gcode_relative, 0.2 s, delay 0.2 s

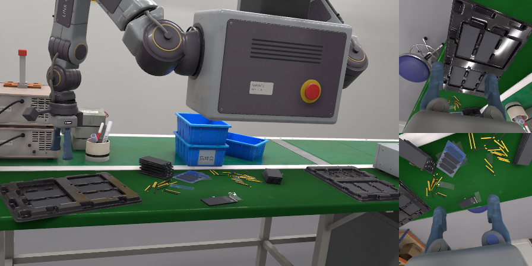R 364 -52 238, 0 0 -100, 0 -100 0, 72. L 231 402 143, 0 0 -100, 95 30 0, 72. Base. Camera -827 439 439, 92 -34 -21, -32 -94 10

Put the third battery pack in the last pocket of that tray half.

M2
